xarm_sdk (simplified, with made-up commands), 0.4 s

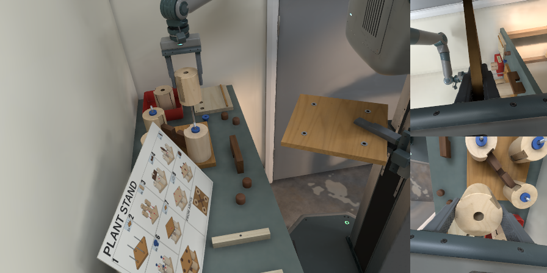R 571 -293 242, 0 0 -100, 100 4 0, 83. L 79 -5 214, 55 -84 0, 0 0 -100, 15. Base. Camera 434 669 768, 8 -77 -63, -99 -1 -12
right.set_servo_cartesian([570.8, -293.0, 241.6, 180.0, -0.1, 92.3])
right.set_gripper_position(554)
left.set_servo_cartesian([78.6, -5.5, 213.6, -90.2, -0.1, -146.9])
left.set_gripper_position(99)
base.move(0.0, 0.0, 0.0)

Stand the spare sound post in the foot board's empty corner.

right.set_servo_cartesian([570.4, -292.2, 152.8, 179.9, 0.0, 92.3])
right.set_gripper_position(488)
left.set_servo_cartesian([78.6, -5.3, 215.0, -89.5, 0.4, -146.9])
left.set_gripper_position(0)
base.move(0.0, -0.1, 0.0)
